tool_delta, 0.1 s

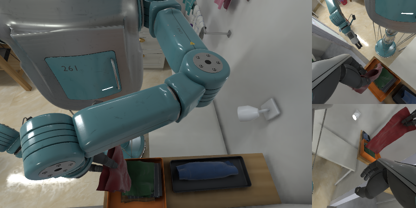R -304 680 134, 8 100 -3, 95 -9 -31, 33, tips 15 23 124, 21 70 125, 4 70 125. L -84 445 76, 62 79 -3, 79 -62 -4, 0, tips 15 -38 125, 22 -49 125, 5 -48 126. Base. Camera 1079, 7 86 51, 100 -8 0

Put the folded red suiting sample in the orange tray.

R500500500500500500499t500500500m500500500 L500499510500500500500t502480492i497513495m500507497
